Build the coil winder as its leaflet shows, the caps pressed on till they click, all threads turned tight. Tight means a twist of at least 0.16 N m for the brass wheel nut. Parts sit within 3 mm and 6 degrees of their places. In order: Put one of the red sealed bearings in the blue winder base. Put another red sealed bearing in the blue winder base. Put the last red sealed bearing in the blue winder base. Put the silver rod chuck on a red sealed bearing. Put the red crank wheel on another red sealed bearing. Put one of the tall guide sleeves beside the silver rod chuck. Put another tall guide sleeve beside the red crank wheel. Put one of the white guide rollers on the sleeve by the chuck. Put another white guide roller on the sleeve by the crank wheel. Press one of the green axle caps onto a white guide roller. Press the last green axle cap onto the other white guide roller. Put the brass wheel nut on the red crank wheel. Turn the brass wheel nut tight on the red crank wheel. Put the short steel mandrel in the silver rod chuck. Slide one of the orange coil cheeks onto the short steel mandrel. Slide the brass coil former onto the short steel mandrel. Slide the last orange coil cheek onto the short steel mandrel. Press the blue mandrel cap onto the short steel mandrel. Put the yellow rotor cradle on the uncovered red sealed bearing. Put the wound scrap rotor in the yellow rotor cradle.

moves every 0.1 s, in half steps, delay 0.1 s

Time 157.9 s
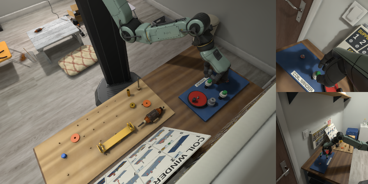C557 R580643361503600496571495430022t519535649i531576650m508577650r487549579e485618422

hold
Rt500495501i499507502m499495497
Rt500480503i497523504m498482483
Rt500466502i494537502m499476463
Rt501463498i492535497m501485454
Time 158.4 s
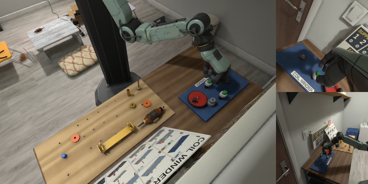C557 R580643361503600497571496430030t519528650i530587653m507569643r487549579e485618422

Rt500471496i493524495m501497464
Ri495511496m501500480
Rt500493498m500499491
hold
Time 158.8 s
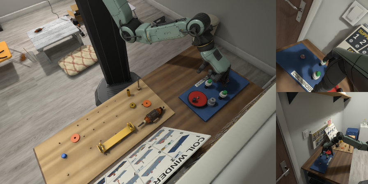C557 R580643361503600497571496430079t519489648i521621650m508554594r487549579e485618422

hold
hold
hold
hold
R477500493t500507502i499501500
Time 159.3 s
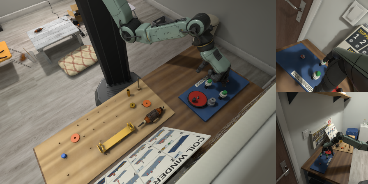C557 R580643361503600497571496430080t519487647i520620650m508553590r487549579e485618422

R451502488t500510502i499497500
R427502481t500512501i500493500
R412502476502500501500t500511500i500491500
R404504474t500509500i500491500
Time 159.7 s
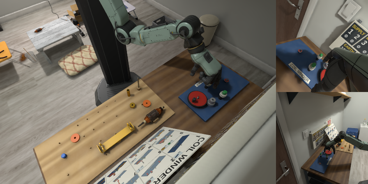C557 R568643357503600497571495430065t520499649i520614650m508553590r487549579e479621423

R402504474t500509500i500491500
R402504474501500503500t500510500i500490500
R402504474503500504500t500510500i500490500
R402504474t500509500i500490500
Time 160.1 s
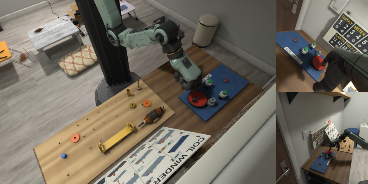C557 R546644352503600497571496430047t520511649i520601650m508553590r487549579e466626425

R402504474t500509500i500490500
R403504472501500503500t500509500i500489500
R403504472t500509500i500489500
R402504474503500504500t500509500i500494500
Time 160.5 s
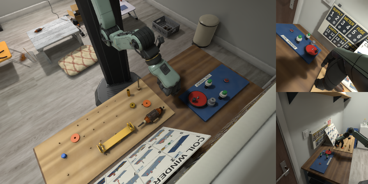C557 R524645346502600498572497430029t520522649i520588650m508553590r487549579e457628428

R402504474t500503500i500496500
R404504474
R404506474t500503499i500494499m500500499
R412506476501500503500t500502500i500499500m501500500
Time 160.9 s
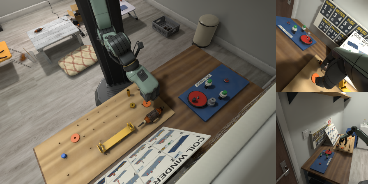C557 R502646340501600499572498430021t519527649i520583650m508553589r487549579e451629429

R423508479t500502500
R441510483501502503500i500502500m500500501
R460512490
R482508496
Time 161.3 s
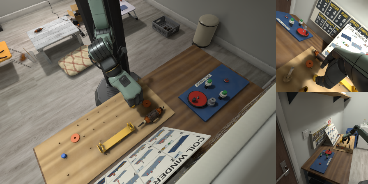C557 R486648336501600500571499430019t520529649i520582650m508552590r487549579e447629429

hold
R500500500
hold
R500504500
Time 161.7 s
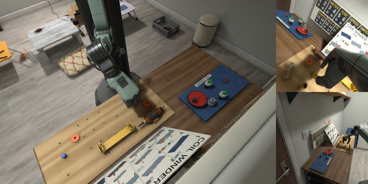C557 R485648336500600500571500430019t520530649i520583650m508552590r487549579e446629429

R500520500
R502538501
R502540501
R500536500
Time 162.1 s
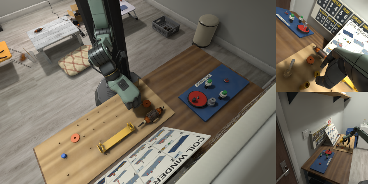C557 R485654336500600500571500430019t520530649i520583650m508552590r487549579e446630431

R500528500
R499520502
hold
R500502500
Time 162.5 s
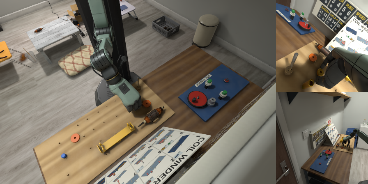C557 R485660336500600500571500430019t520530649i520583650m508552590r487549579e446630434

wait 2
Rt500503500i500498500
Rt500506500i500495500
hold
Rt500505500i501495500
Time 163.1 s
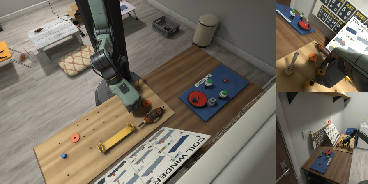C557 R485660336500600500571500430013t520533649i520580650m508552590r487549579e446630434

Rt500501500i500499500
Rt500505498i500494498m500500499
Rt501510497i501490497m500499496r500500497
Rt501513496i502487496
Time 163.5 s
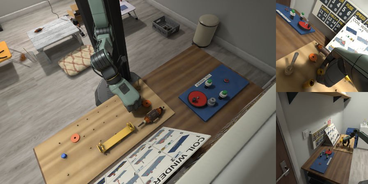C557 R485660336500600500571500430011t520535649i520578650m508552589r487549579e446630434

R500498500i502489497m500500496r500500496
R500484500m500500496r500500497
R504468500m500500496r500500497
R522460501i501488497m500500496r500500497
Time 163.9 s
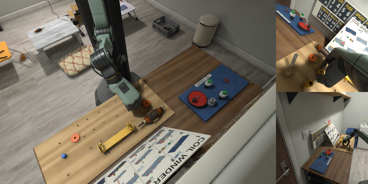C557 R485657336500600500571500430010t520536648i521577650m508552584r487549574e446630434

R543456503m500500496r500501497
R569460504
R589470504m500500497r500501497
R597480506
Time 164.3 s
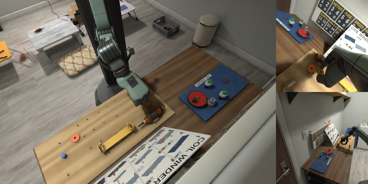C557 R497648337500600500571500430009t520536648i521577650m508552579r487550571e449629429

R599484507m500501498r500501497
R600486508
R600486508
R601486506m500501499r500501499
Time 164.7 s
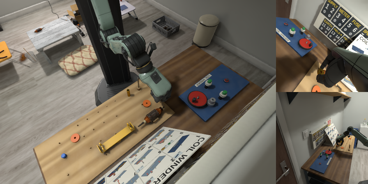C557 R516645338499600500571501430010t520536648i521577650m508553577r487551568e456627423

R599488505
R599488507
R599488507
R599492507
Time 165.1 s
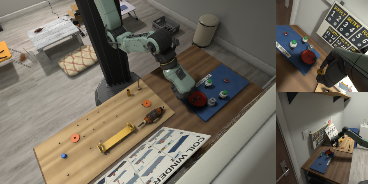C557 R542642339499600500571501430010t520536648i521577650m508554576r487552567e467623417

R592498506
R575508505
R556514504
R532520502
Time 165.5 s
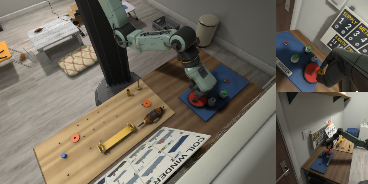C557 R561643340499600500571501430010t520536648i521577650m508554576r487552567e478618414

R511522501
R502514501
hold
R498500499
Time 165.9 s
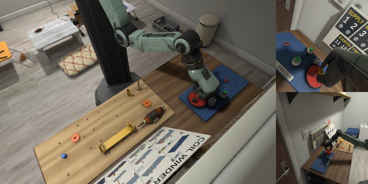C557 R564647341500600500571500430010t520536648i521577650m508554576r487552567e480618414

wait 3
R500502500
R500506500
R499508502
R499510502
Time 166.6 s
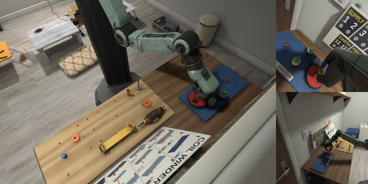C557 R564647341500600500571500430010t520536648i521577650m508554576r487552567e479618414

R500510500
R500510500
R500510500
R500510500
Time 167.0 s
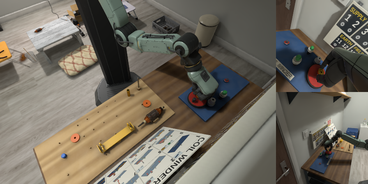C557 R564650341500600500571500430010t520536648i521577650m508554576r487552567e479619415

R500508500
hold
hold
Rt501507498i501493498m500500501r500500501
